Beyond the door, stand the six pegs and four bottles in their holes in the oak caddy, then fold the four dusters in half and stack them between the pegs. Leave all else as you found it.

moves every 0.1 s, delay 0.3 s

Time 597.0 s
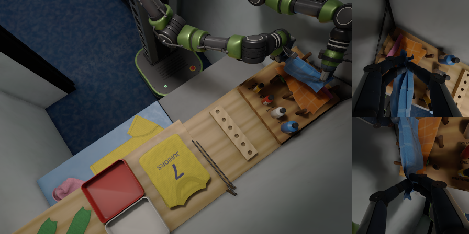C579 R601713354560580505441548435000t500492642i512506646m488508644e489713379 L635713328530591470440493420000t500500643i512480645m488485645e578700417

R510504487505507498500 L494505471502517493500
R509506485504506498500 L493506470502517493500
R507506486503505498500 L492506473502514494500
R505504488503504498500 L493505478501511495500
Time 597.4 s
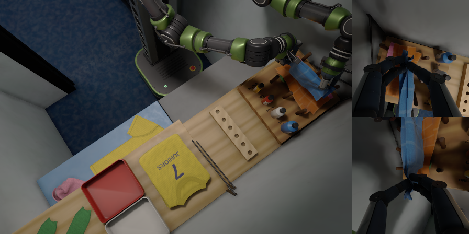C579 R606714351562579506437553443000t500492642i512506646m488508644e491711378 L635714319529589466426499433000t500500643i512480645m488485645e580695412

R502502494 L495502486501507497500
R500501498
hold
hold
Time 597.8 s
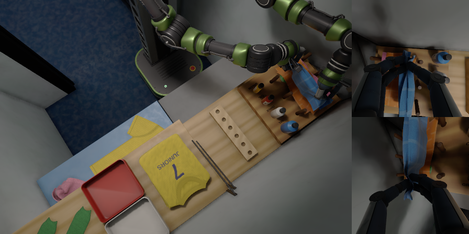C579 R609716346563577506435557450000t500492642i512506646m488508644e491710377 L633716311530589464416506446000t500500643i512480645m488485645e581689407

R498499502499500500500
hold
hold
hold
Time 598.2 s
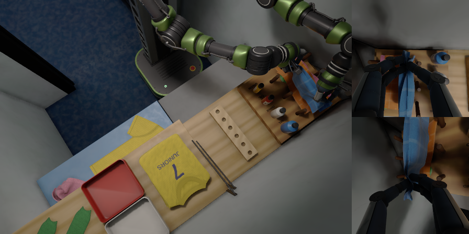C579 R609716346564577505435557450000t500492642i512506646m488508644e491710376 L633716310529589464415507448000t500500643i512480645m488485645e581688406

hold
R497500502 L499501501
R496501501 L499504501
R494503499 L499507501
R492505497 L499510501499500500500
R491506496 L499512501
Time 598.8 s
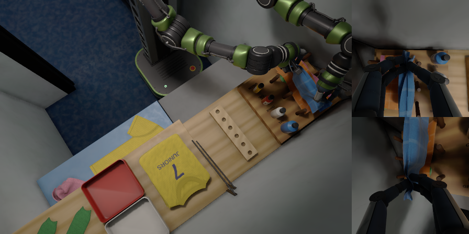C579 R609716345564577505435557450000t500492642i512506646m488508644e491710377 L633716309529588464415507448000t500500643i512480645m488485645e581688406

R491506496 L499513501
R492506497499500500500 L499513501
R493507498 L499512502
R495508500 L499512502
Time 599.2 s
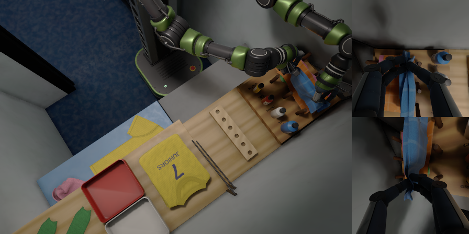C579 R608718344564577505435557450000t500492642i512506646m488508644e490711376 L633720309529588463415507448000t500500643i512480645m488485645e580689407

R497508501 L500512502
R499509503 L501512502
R500509503 L502512502
R502509505 L502511503500499499500
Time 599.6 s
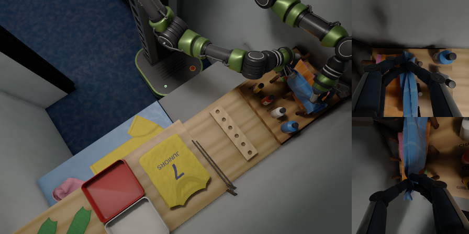C579 R606720343564577505435557450000t500492642i512506646m488508644e489712376 L633724310529588463415507448000t500500643i512480645m488485645e580691408

R503508506500500500500 L503510504
R505507507 L504509505501499498500
R506507508 L506508506
R506507508499500501500 L506507506501500498500t500484491m500515495
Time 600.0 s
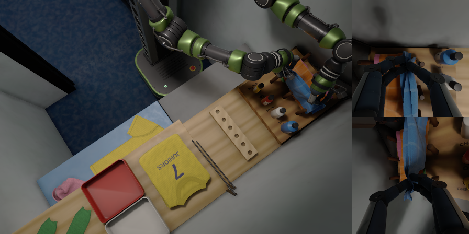C579 R607724343563577505434557450000t500492642i512506646m488508644e489712377 L634728310530588463415507448000t500500643i512480645m488485645e580691408

R506508508 L506507506501500499500
R506508508 L506507505501500499500
R506508508500500500500 L506507505502499499500
R507507508 L506506505502499498500
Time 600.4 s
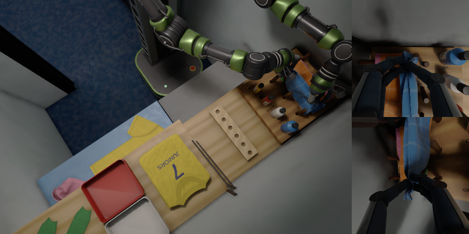C579 R609726345563578505434557451000t500492642i512506646m488508644e490711378 L635731312531588465415509448000t500500643i512480645m488485645e580692409

R507507508500500500500 L506506505
R507507508 L506506506501500498500
R506506508500500501500 L506506506501500498500
R507507508 L505506506501500498500
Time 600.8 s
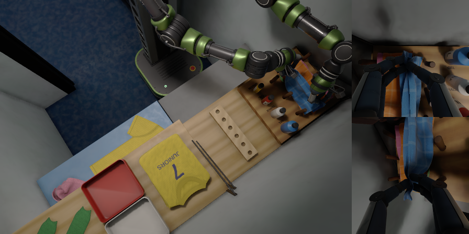C579 R612729347563578505433557451000t500492642i512506646m488508644e491711378 L638733313532589467416511448000t500500643i512480645m488485646e581691409

R507507508 L505507505502500498500
R507507508499501500500 L505507505
R506507508499501500500 L505506505502499499500
R506507508 L505506505501499498500
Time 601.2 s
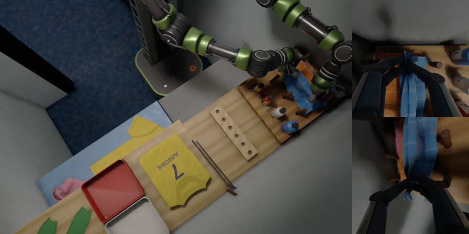C579 R615732349562578505433556452000t500492642i512506646m488508644e493710379 L640736315534588468416514448000t500500643i512480645m488485646e581691409

R506507508 L505506505501499498500m500516494
R507507508500500500500 L505506505501500498500
R507507508 L505506506
R507507508500500501500 L506506506501500499500
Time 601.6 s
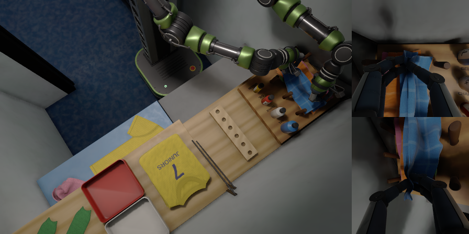C579 R618734351562579504432556452000t500492642i512506646m488508644e494709379 L642738316536588470416516448000t500500643i512480645m488485646e582691410

R507507508 L506507506502499499500
R507507508 L506507506
R506507508 L505506505501500499500
R506506508 L505506505501500498500
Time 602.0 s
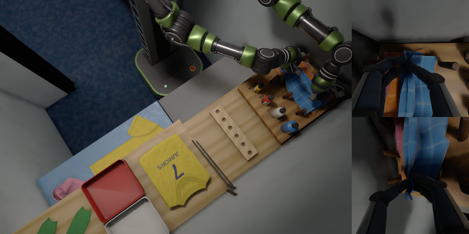C579 R621737353561579504432556453000t500492642i512506646m488508644e497708380 L644740317537588471416518448000t500500643i512480645m488485646e583690410

R506506508 L505506505
R505505507 L504505505
R504504506500500500500 L503503504501500499500
hold
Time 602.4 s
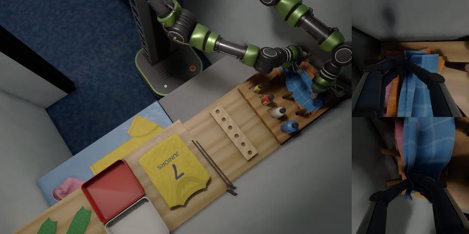C579 R624740355561579504431555453000t500492642i512506646m488508644e498707380 L646743319538588473417520448000t500500643i512480645m488485646e584690410

hold
R498500502
hold
hold
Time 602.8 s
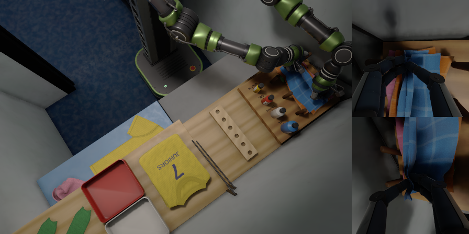C579 R625741356561579505431555453000t500492642i512506646m488508644e500706381 L648744320539588474417521449000t500500643i512480645m488485646e584690410

Rt500511495i500488494m500492496 L498499500t500487492i500510496m500514495
Rt500501500i500499498m500501500 Lt500502498i500504498m500504498
Rt500489503i500512500m500511502 Lt500520502i500497501m500494501
Rt500485503i500516500m500515502 Lt500525502i500494501m500490501
Rt500485503i500516501m500513502 Lt500523503m500488502
Rt500492501i500509501m500507501 Lt500511501i500496501m500493501
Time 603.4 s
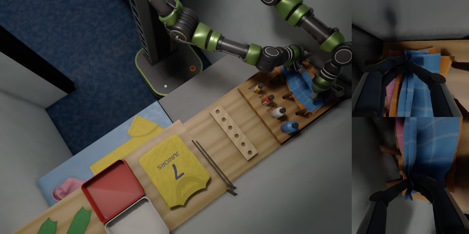C579 R625741356561579505431555453003t500489643i512509645m488511645e500706381 L648744320539588474417521449006t500506643i512481645m488485645e584689410

Rt500497500 Lt500503500m500498500
hold
hold
hold
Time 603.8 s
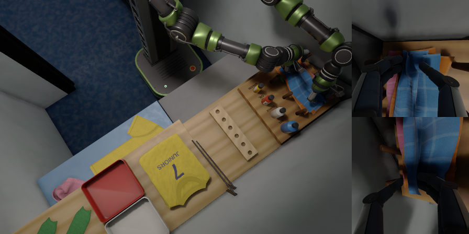C579 R625741356561579504431555453031t500476645i512523647m488523647e500706381 L648744320539588474417521449034t500526645i512475647m488475647e584689410

hold
hold
L497498502
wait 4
R498494501 L498495501
R498489501 L498489502
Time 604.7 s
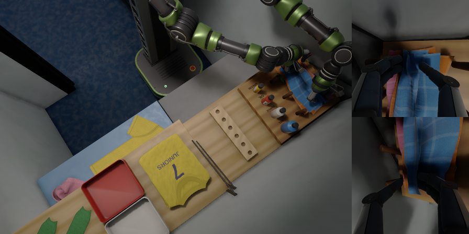C579 R625741356561579504431555453031t500476645i512523647m488523647e499706381 L648744320539588474417521449034t500526645i512475647m488475647e584690410

R498482502 L499482503
R498477503 L499476504
R498473503 L499473504
R497473503 L498472503499500500500
R494474501499499500500 L496473500498500501500
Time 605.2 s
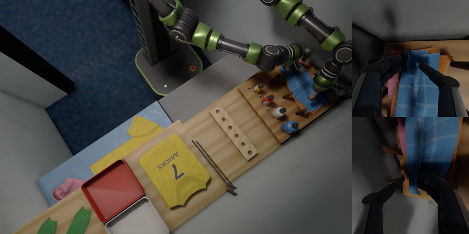C579 R625738357561579504431555453031t500476645i512523647m488523647e499706381 L648741321539588473417521449034t500526645i512475647m488475647e584690411

R491476498 L494474498497500503500
R488478496499499499500 L491474495497499504500
R487479494499499498500 L490474494496499504500
R486479494499498498500 L489474493496499504500
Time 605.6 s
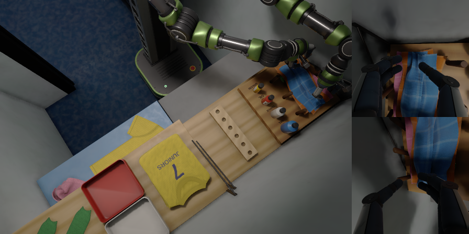C579 R625729357561579504431555452031t500476645i512523647m488523647e499706381 L648732321538588472417520448034t500526645i512475647m488475647e584690411

R486478493 L488474493495500504500
R486478494499498499500 L488474494495500504500
R486479495499498499500 L489475494495500504500
R488482496 L490478495496500503500
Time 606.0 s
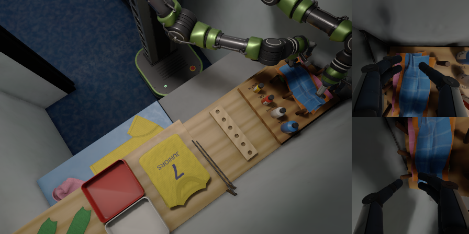C579 R621723355562578504433555451031t500476645i512523647m488523647e497708380 L645724319534589469416514447034t500526645i512475647m488475647e584689410

R490486496499499499500 L492483495497500503500
R493492498 L494489497
hold
hold
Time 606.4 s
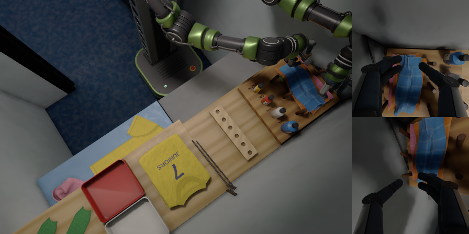C579 R617716354563578505435556449031t500476645i512523647m488523647e496708379 L642717317531588464416507446034t500526645i512475647m488475647e585689410

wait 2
R498502502499500500500 L500501503502500500500
R498505504497501500500 L502504506505501501500
R498511508495502501500 L505509509509502501500
R499515510493502501500 L508512511511504502500
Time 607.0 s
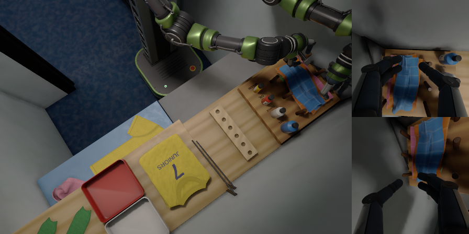C579 R616715353563578504435556448031t500476645i512523647m488523647e496708379 L641715316529588463416506446034t500526645i512475647m488475647e585688409

R499518512492503501500 L510514512513504502500
R499519512491503501500 L510515513514504502500
R501520513491503502500 L508517513513504502500
R503521512491504503500 L506519513512503501500
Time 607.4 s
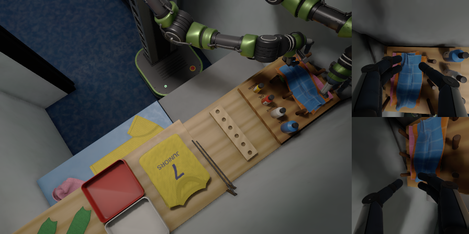C579 R616719355562578499433552447031t500476645i512523647m488523647e494710382 L643718319527592471414509449034t500526645i512475647m488475647e588683407

R507523513490504505500 L504522512509502501500
R511524513489505507500 L502524512507501500500
R514524512489505508500 L501527511505501499500
R514525512489505508500 L500526511505501499500
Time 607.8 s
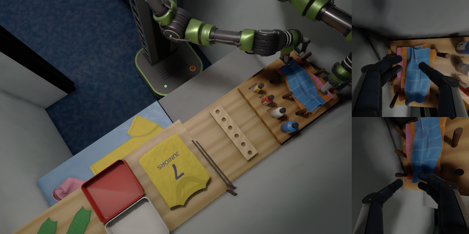C579 R617726359560579488430545444031t500476645i512523647m488523647e493712387 L647725323524596484412514455034t500526645i512475647m488475647e591675405

R512522510491505507500 L499523509504500499500
R509517508493504505500 L498517507503500499500
R504509505495502503500 L498510505
R500504503 L497504503
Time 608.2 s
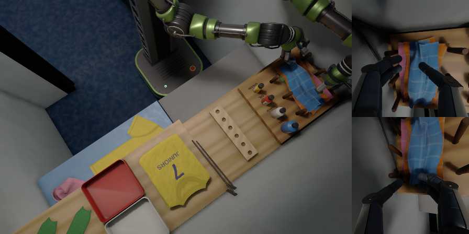C579 R622735362552582475424531444031t500476645i512523647m488523647e498710390 L648734326524597490412517457034t500526645i512475647m488475647e592674404

hold
hold
hold
R499500500t500502500i500498500m500498500 L498499501t500499500i500502500m500501500
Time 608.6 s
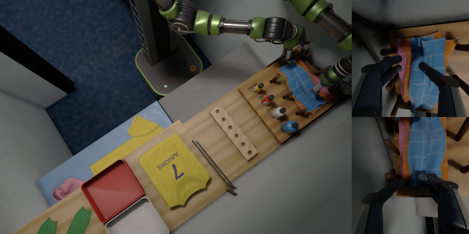C579 R624738364548582469421525444031t500476645i512523647m488523647e499709392 L648738328525597492412519457034t500526645i512475647m488475647e591675405

R499501500t500507498i500494498m500494498 L498501501t500492498i500507499m500506499
R499503500500501500500t500502499i500498499m500497499 L497502500t500498500i500502500m500502500
R499505500t500499500i500501500m500501500 L496504499t500491497i500507498m500508498
R499506500t500497501 L496504499t500502501i500500501m500499500
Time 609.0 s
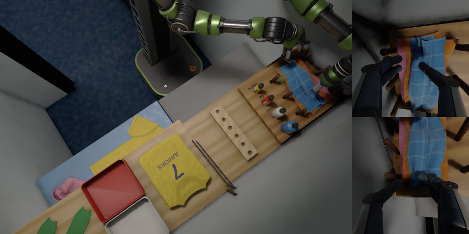C579 R624739364548582469421525444026t500478645i512521646m488521646e499709392 L648738328525597492412519457030t500524645i512477647m488477646e591674404

R499506500t500498501 L496505499t500495499i500505499m500504499
R499506500 L497505500t500503502i500498501m500497501
R500506500 L497505500m500498501
R500507501 L497505501
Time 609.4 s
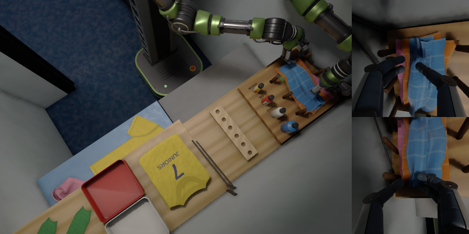C579 R624741364548582469421525445028t500477645i512522646m488521646e499709392 L648740327525597492412519457022t500520644i512480646m488480646e592673404

R499506501 L497505501
R498507501 L497505501t500501500
R498507500 L496505501
R498507500 L496506502
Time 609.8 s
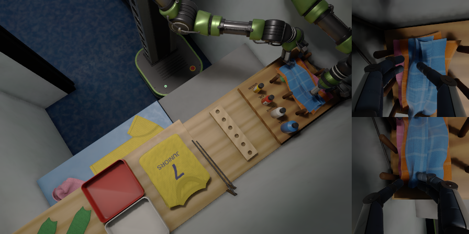C579 R625743364548582469421525445028t500477645i512522646m488522646e500709392 L648742326525597492412519457026t500522646i512479647m488479646e592671403

R498506500500500500500 L496505502e507472491
R498505500 L496505503e507472492
R498505501 L496503504e506478493
R498504501 L495502505
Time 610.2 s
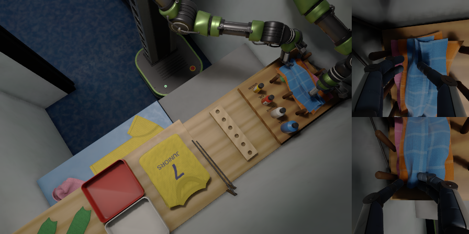C579 R625746364548582469421525445028t500477645i512522646m488522646e499709392 L648745326525597492412519457026t500523646i512479647m488479646e593667402

hold
Le500502500
hold
hold
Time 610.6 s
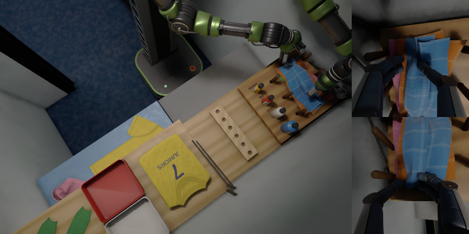C579 R624748364547582469421525445028t500477645i512522646m488522646e499709392 L647746326524597492412519457026t500523646i512479647m488479646e595660400

hold
Rm500501501
hold
hold
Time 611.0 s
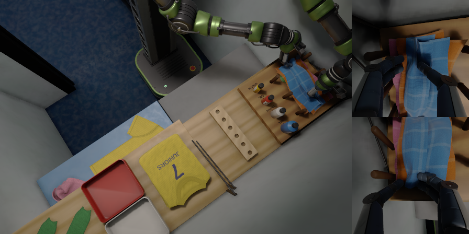C579 R624748364547582469421525445028t500477645i512522646m488522646e499708392 L647746326525597492412519457026t500523646i512479647m488479646e594661400

hold
L496498502e501498499
Le501498499
hold
R499499500m500501500
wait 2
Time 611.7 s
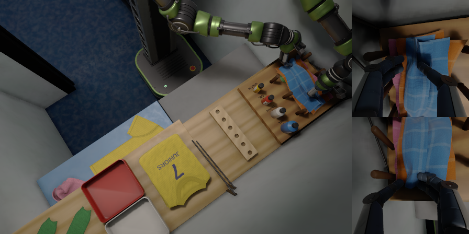C579 R624748364547582469421525445028t500477645i512522646m488522647e499709392 L647746326525597492412519457026t500523646i512479647m488479646e594660400

Rt500504500i500496500m500495500 Lt500495500i500505500m500505500
hold
Rt500504500m500495500 Lt500495500i500505500m500505500
Rt500504500i500496500m500495500 Lt500495500i500505500m500505500
Rt500504500m500495500 Lt500495500i500505500m500505500
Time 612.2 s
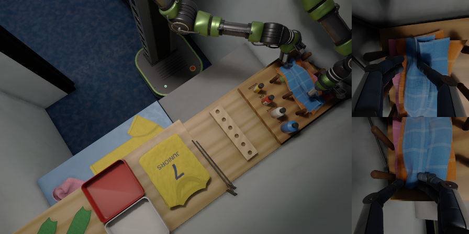C579 R625748364547582469421525445025t500479645i512520646m488520647e499709392 L647746326525597492412519457022t500520646i512481647m488481647e594660400

Rt500504500i500496500m500495500 Lt500495500i500506500m500505500
Rt500504501i500496501m500495500 Lt500495500i500506500m500505500
Rt500504501i500496501m500495500 Lt500495500i500506500m500505500
Rt500505500i500495500m500494500 Lt500495500i500506500m500505500
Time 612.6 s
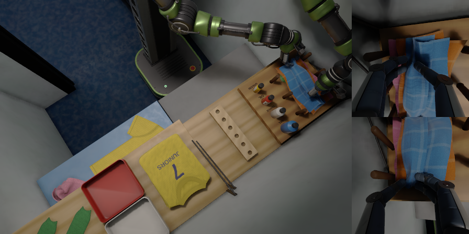C579 R625748364547582469421525445015t500483645i512516646m488514647e499709392 L647746326525597492412519457010t500514646i512487647m488487647e594660400

Rt500506500i500494500m500494500 Lt500495500i500506500m500505500
Rt500506500i500494500m500494500 Lt500495500i500506500m500505500
Rt500506500i500495500m500494500 Lt500494499i500506499m500506499
Rt500506499i500494499m500494499 Lt500498499m500507499
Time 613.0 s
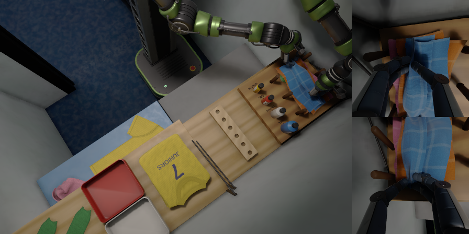C579 R625748364547582469421525445004t500489646i512511647m488508647e499709392 L647746326525597492412519457000t500509646i512493647m488492647e594660400

Rt500507499i500494500 Lt500491496i500508496m500507497
Rt500503498i500494499m500496498 Lt500482491i500514493m500513494
Rt500509495i500494497m500491496 Lt500475486i500520489m500518490
Rt500518491i500488494m500484493 Lt500477487
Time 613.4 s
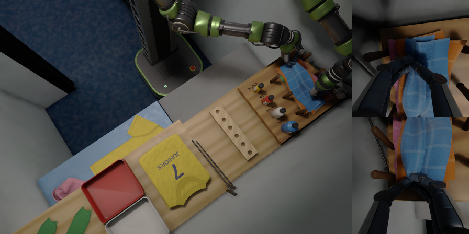C579 R625748364547582469421525445000t500492647i512506647m488506648e499709392 L647746326525597492412519457000t500509647i512495648m488494648e594660400

Rt500525487i500483491m500479490
Rt500525486i500482491 Li500514493
Rm500480489
hold
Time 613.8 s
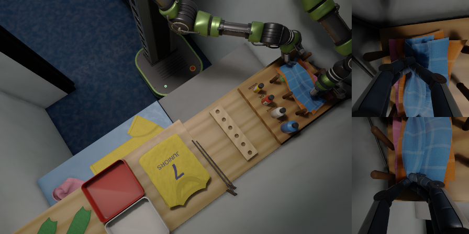C579 R625748364547582469421525445000t500493646i512504647m488504648e500709392 L647746326525597492412519457000t500505645i512501646m488495647e594660400

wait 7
R498498501 L497497503e498510502
R498496501 L498496503501500499500e495518505
R499494502501500499500 L499494504501500498500e494527506
R499493502 L499493505e493528509
R500492502501499498500 L499491506500500497500e493526506
R499492502 L499492506501500497500e494518507
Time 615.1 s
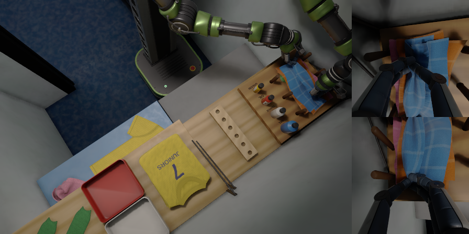C579 R625747364547582469421525445000t500493646i512504647m488504648e499709392 L648746326525597492412519457000t500505645i512501646m488495647e594665401

R499492503501499498500 L499492506501500497500e496511505
R499493503 L499492506501500497500
R500493503501499498500 L500493506501500497500
R501495503 L501495506501500497500
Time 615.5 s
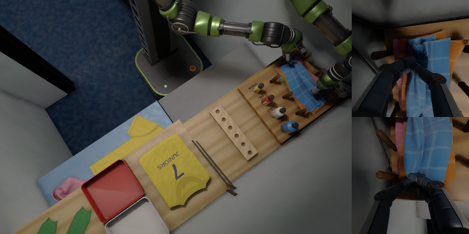C579 R625745364549582470421527444000t500493646i512504647m488504648e499709392 L649744327528596493412522457000t500505645i512501646m488495647e591674404

R501496503501499498500 L502497506501500497500
R501497503 L503498507501500497500
R501498504501500498500i500483491m500480490 L503497507501500497500
R501498504501500498500 L503498507501499497500
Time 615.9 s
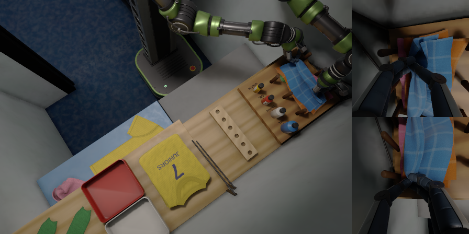C579 R626743365551581472422529444000t500493646i512504647m488504648e499709392 L649742329531595494413525458000t500505645i512501646m488495647e590677405

R501498504501499498500 L503498507501499497500
R501497503501499498500 L503498506
R501498503 L502498505501500498500
R500498502 L502498504501500498500
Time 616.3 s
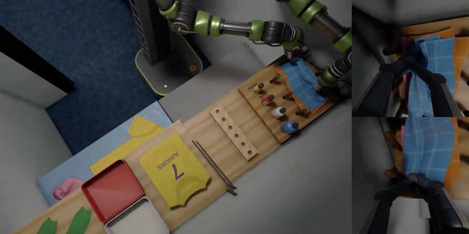C579 R627743366552581473423531444000t500493646i512504647m488504648e499709392 L651742331534594495414529458000t500505645i512501646m488495647e590679406

hold
R499498501500500499500
hold
hold
